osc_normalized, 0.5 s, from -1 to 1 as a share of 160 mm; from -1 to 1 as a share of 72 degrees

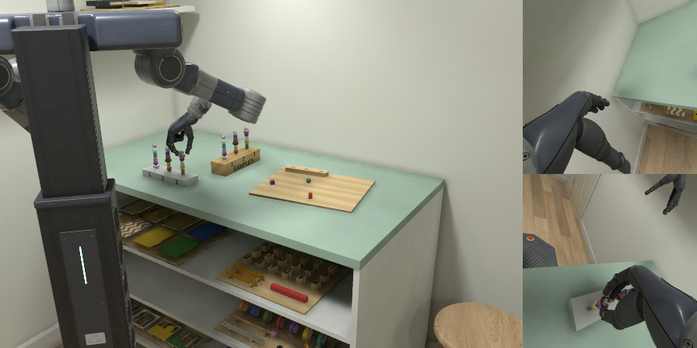R 474 -250 122, 0 -1 -100, 3 100 -1, 20, tips 15 29 125, 24 64 126, 6 65 125, -10 41 66, -22 39 59. L 496 182 246, 0 0 -100, -100 0 0, 96, tips 15 12 123, 21 -106 124, 4 -106 125, -13 -107 122, -28 -104 102. Base. Camera -1255 -245 683, 92 -15 -36, -17 -98 -2

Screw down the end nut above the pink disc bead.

[0.007, 0.010, 0.000, 0.001, 0.004, 0.744, 1.00, 0.001, 0.056, 0.000, 0.000, -0.054, 0.001, 0.000, -0.047, 0.000, 0.000, 0.000, 0.000, 0.000, 0.000, 0.000, 0.000, 0.000, 0.000, 0.000, 0.000, 0.000, -1.00, 0.000, 0.000, 0.000, 0.000, 0.000, 0.000, 0.000, 0.000, 0.000, 0.000, 0.000, 0.000, 0.000, 0.000, 0.000, 0.000, 0.000, 0.000]
